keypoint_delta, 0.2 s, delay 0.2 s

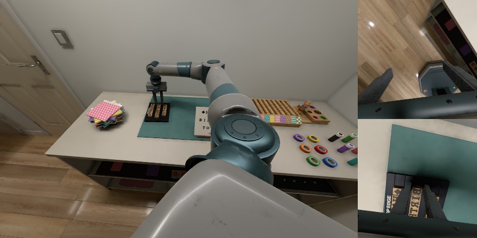R -143 554 694, 0 100 0, 100 0 -2, 32. L -555 325 39, 0 100 0, 57 0 82, 128. Base. Head -55 46. Camera 588, 0 72 70, 100 0 0

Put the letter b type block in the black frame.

R500473495499499500499499500 L500500500501499499500500499 B500500500
